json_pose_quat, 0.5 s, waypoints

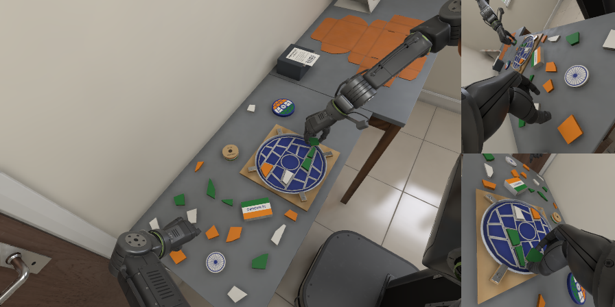R 421 -167 66, -2 -2 -100, 72 69 -3, 15, tips 13 19 105, 12 57 105, 6 37 60, -8 34 53, -17 33 48. L 555 304 69, 16 -5 -99, 30 96 0, 26, tips 13 -13 105, 12 -66 106, 6 -37 62, -8 -34 55, -18 -32 50. Base. Camera 301 350 757, 39 -40 -83, -81 -58 -9
{"right": {"position": [0.421, -0.167, 0.066], "rotation": [0.005, -0.391, -0.920, 0.014], "gripper": 0.015, "thumb": [0.013, 0.019, 0.105], "index": [0.012, 0.057, 0.105], "middle": [0.006, 0.037, 0.060], "ring": [-0.008, 0.034, 0.053], "little": [-0.017, 0.033, 0.048]}, "left": {"position": [0.555, 0.304, 0.069], "rotation": [0.084, 0.149, 0.985, -0.014], "gripper": 0.026, "thumb": [0.013, -0.013, 0.105], "index": [0.012, -0.066, 0.106], "middle": [0.006, -0.037, 0.062], "ring": [-0.008, -0.034, 0.055], "little": [-0.018, -0.032, 0.050]}, "base": [0.000, 0.000, 0.000]}

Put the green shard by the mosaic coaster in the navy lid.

{"right": {"position": [0.370, -0.089, 0.043], "rotation": [0.004, -0.660, -0.751, -0.002], "gripper": 0.013, "thumb": [0.013, 0.021, 0.104], "index": [0.013, 0.055, 0.105], "middle": [0.005, 0.037, 0.061], "ring": [-0.008, 0.034, 0.054]}, "left": {"position": [0.573, 0.348, 0.046], "rotation": [0.146, 0.103, 0.984, -0.019], "middle": [0.006, -0.037, 0.063], "ring": [-0.008, -0.033, 0.054], "little": [-0.017, -0.033, 0.049]}, "base": [0.001, 0.000, 0.000]}
